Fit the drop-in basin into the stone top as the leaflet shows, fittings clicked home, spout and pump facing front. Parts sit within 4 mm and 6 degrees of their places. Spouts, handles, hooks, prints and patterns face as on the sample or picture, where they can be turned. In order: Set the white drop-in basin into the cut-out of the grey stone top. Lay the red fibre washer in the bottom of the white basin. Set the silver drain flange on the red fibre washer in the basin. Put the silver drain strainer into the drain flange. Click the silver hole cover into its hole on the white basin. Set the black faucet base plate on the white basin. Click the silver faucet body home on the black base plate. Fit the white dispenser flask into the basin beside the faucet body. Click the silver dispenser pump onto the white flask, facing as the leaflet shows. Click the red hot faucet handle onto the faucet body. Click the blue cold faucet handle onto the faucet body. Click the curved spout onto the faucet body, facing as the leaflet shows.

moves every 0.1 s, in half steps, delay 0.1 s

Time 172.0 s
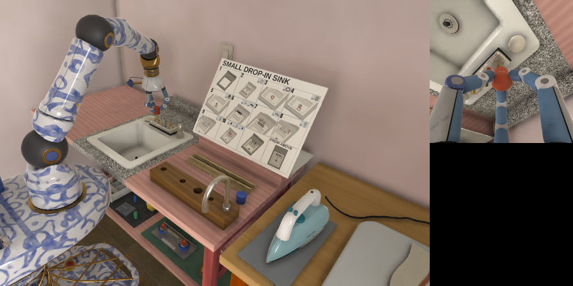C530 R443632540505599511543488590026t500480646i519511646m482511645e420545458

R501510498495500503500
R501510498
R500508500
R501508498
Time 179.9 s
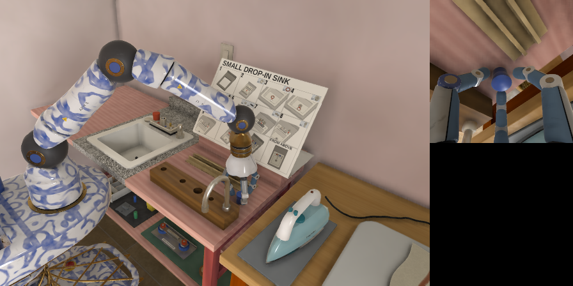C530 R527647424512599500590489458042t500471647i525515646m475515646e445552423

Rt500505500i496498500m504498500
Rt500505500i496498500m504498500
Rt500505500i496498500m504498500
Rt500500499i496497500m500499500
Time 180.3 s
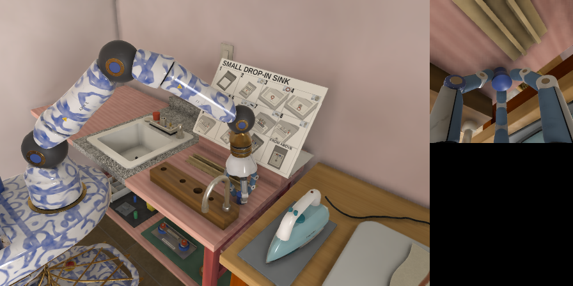C530 R527647424512599500590489458031t500478647i520512647m479513647e445552423

Rt500505498i494496497m506496497
Rt500514494i483490491m517489491
Rt500523488i475486483m527485483
Rt500523488i473485482m528484482
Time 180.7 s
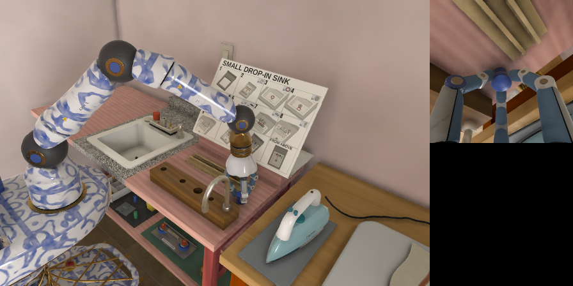C530 R527647424512599500590489458028t500479646i518511646m480511646e445552423

Ri474485483
hold
hold
R500478500
R499454502
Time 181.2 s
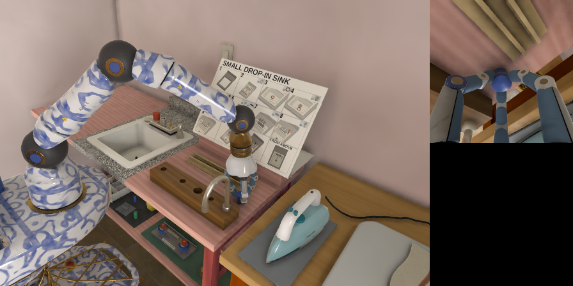C530 R527647424512599500590489458026t500480646i517511645m481512646e445552423

R490436515500494497500
R478430531500488494500
R462436554501484490500
R450450573500482487500
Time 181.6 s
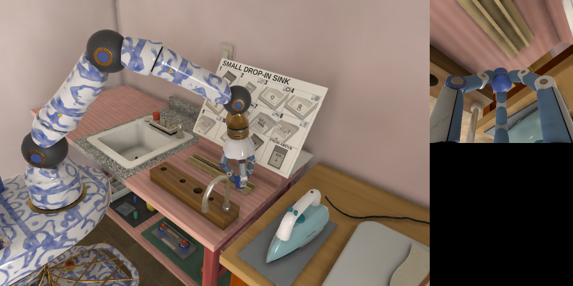C530 R525635427515599500592487462026t500480646i517511645m481512646e438547424

R443464582502478486500
R439474587502474486500
R437482589503474487500
R439486590502472489500
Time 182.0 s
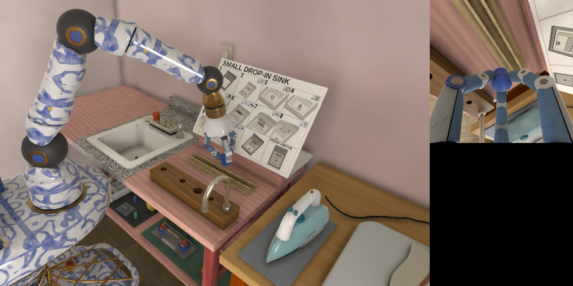C530 R511626447526596505595475480026t500480646i517511645m481512646e422538427

R439490590501470490500
R439492590501470493500
R439496590501470496500
R440498591500468500500
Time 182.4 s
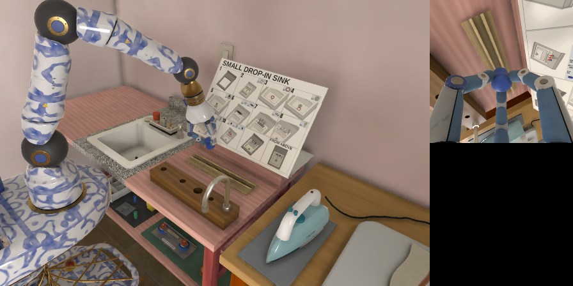C530 R498624466532594512595468500026t500480646i517511645m481512646e410534429

R442500590499468504500
R440500591498468506500
R440500591496470507500
R440500591494470510500
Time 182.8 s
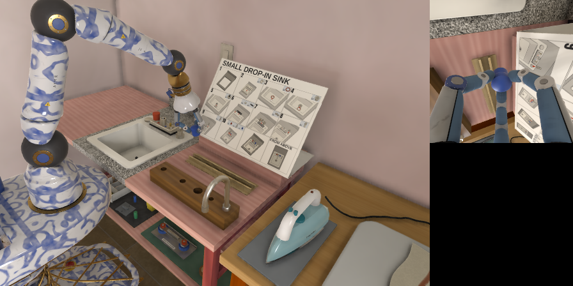C530 R485624486526595517593471523026t500480646i517511645m481512646e407533432

R442502590492472512500e527510523
R443504591492474512500
R443504591492476512500
R440508591491476513500
